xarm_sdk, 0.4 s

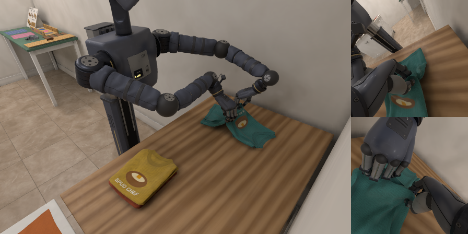R 496 197 857, 2 0 -100, 100 -8 2, 7, tips 17 41 122, 21 64 125, 4 63 124, -12 59 122, -28 61 109. L 522 320 863, -1 0 -100, 98 19 -2, 0, tips 19 -46 122, 22 -63 127, 4 -57 125, -12 -51 122, -27 -53 109. Base. Camera 810 -652 1509, -49 64 -59, 81 58 -5
right.set_servo_cartesian([496.1, 196.8, 857.3, 178.9, 0.1, 85.7])
right.set_gripper_position(64)
right.move_thumb(16.8, 41.3, 121.8)
right.move_index(21.0, 64.0, 124.7)
right.move_middle(4.3, 63.2, 124.5)
right.move_ring(-12.4, 58.9, 121.8)
right.move_little(-27.7, 61.0, 109.0)
left.set_servo_cartesian([522.2, 320.4, 862.8, -179.1, 0.0, 100.9])
left.set_gripper_position(0)
left.move_thumb(19.5, -46.0, 121.7)
left.move_index(21.9, -62.5, 126.8)
left.move_middle(4.2, -56.8, 125.0)
left.move_ring(-12.5, -51.2, 121.8)
left.move_little(-27.1, -53.0, 109.5)
base.move(0.0, 0.0, 0.0)

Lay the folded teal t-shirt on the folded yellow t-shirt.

right.set_servo_cartesian([496.0, 196.1, 893.8, 178.9, 0.1, 85.7])
right.set_gripper_position(0)
right.move_thumb(17.5, 54.4, 116.5)
right.move_index(20.5, 53.7, 121.7)
right.move_middle(4.6, 58.0, 122.5)
right.move_ring(-12.4, 59.6, 121.8)
right.move_little(-27.6, 61.0, 109.0)
left.set_servo_cartesian([521.6, 320.7, 899.5, -179.1, 0.0, 101.0])
left.move_thumb(20.8, -77.6, 102.3)
left.move_index(19.4, -33.4, 113.8)
left.move_middle(4.9, -44.8, 118.9)
left.move_ring(-12.4, -50.6, 121.6)
left.move_little(-27.0, -52.9, 109.4)
